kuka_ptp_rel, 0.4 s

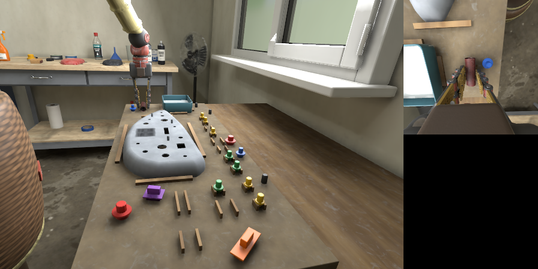R joints -33 43 26 68 0 42 147, 618 376 47, 1 0 -100, -92 40 -1, 28. Torso joints 267. Base. Camera 236 -586 326, 56 73 -39, 81 -59 5

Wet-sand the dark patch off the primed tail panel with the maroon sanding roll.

PTP_REL {A1 0.00, A2 -0.35, A3 -0.03, A4 0.20, A5 0.00, A6 0.17, A7 0.00}
GRIP(18.0)
